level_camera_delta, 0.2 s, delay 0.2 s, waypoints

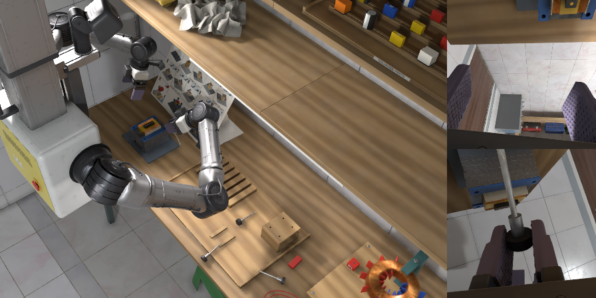R -146 1375 1340, -73 63 26, -45 -15 -88, 22. L -296 1292 1451, -31 94 -14, 41 0 -91, 94. Base. Camera 1544, 3 74 67, 100 -3 0

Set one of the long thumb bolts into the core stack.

R434473608532493540478 L499500500500499499500
